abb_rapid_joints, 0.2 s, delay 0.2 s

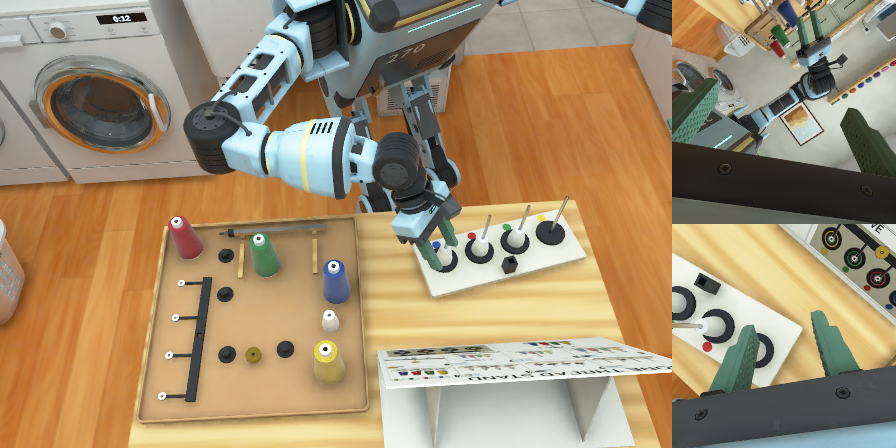R joints 121 58 -89 112 -101 66 27, 566 -239 161, 44 23 -87, 49 -87 1, 48. L joints 116 28 -57 41 135 -104 51, 616 184 317, -27 -89 -38, 50 -46 73, 110. Torso joints 383. Base. Camera 954 -587 1008, -52 20 -83, 44 89 -6
T_ROB_R: MoveAbsJ [121.4,58.0,-88.5,111.9,-101.0,66.3,27.1], vmax, fine, tool0;
T_ROB_R: g_MoveTo 47.8;
T_ROB_L: MoveAbsJ [115.7,27.8,-57.4,41.1,134.8,-104.2,51.4], vmax, fine, tool0;
T_ROB_L: g_MoveTo 110.0;
Set_torso [383.2];
Set_base [0.0,0.0,0.0];

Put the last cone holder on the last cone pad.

T_ROB_R: MoveAbsJ [117.7,70.2,-85.4,103.9,-84.7,64.3,-11.2], vmax, fine, tool0;
Set_base [-0.1,0.2,0.0];
